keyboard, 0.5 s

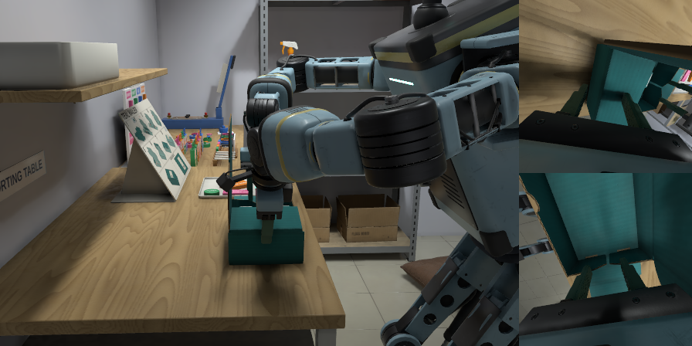R 7 358 1181, 0 100 -2, -100 0 -4, 51. L 10 347 943, -5 89 45, -4 -46 89, 62. Base. Camera 439, 0 25 97, 100 1 0

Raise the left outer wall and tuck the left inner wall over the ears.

L> a12 f29 w22 k19 q6 j18 x12
